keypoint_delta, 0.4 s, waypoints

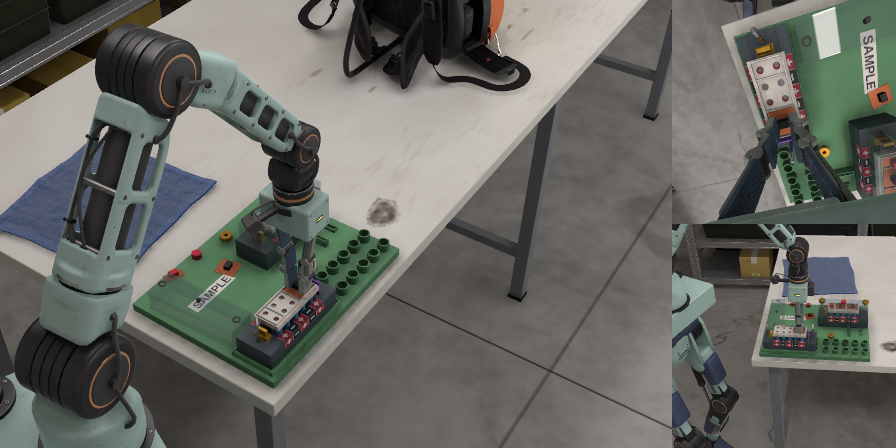R -65 1093 1113, 1 100 0, -83 1 56, 16. Base. Camera 2066, 0 66 75, 100 0 0

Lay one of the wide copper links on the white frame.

R500500500512500491488500508 B500500500
